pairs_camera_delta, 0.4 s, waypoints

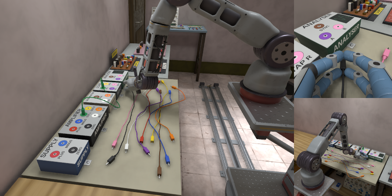R -101 -74 1094, -42 1 91, 89 -21 41, 0, tips 18 -5 146, 18 8 147, -18 10 147, -18 -10 147. Base. Camera 514, 2 -87 -49

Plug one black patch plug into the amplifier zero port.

position x=+11 y=-21 z=-39 rotation rx=-1.9 ry=+3.1 rz=+6.1 thumb thumb_x=+0 thumb_y=+4 thumb_z=-2 index index_x=+0 index_y=-4 index_z=-2 middle middle_x=+0 middle_y=-8 middle_z=-3 ring ring_x=+0 ring_y=+8 ring_z=-3 | base forward=+0 left=+0 turn_left=+0.0
